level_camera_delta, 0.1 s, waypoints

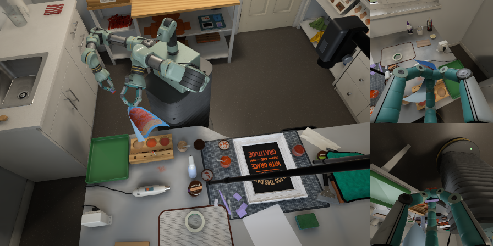R -557 1078 968, 26 94 -20, 90 -16 40, 1, tips 0 -8 146, 7 1 146, -9 7 147. L -299 804 608, -22 58 -78, -91 -42 -5, 0, tips 0 7 132, 8 0 132, -4 -6 132. Base. Camera 1280, -6 84 53, 100 7 0

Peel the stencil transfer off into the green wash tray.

R485506508499500498499t500511495i485495492m515489490 L481499510498500499505t500488490i482506486m516512484 B544458445
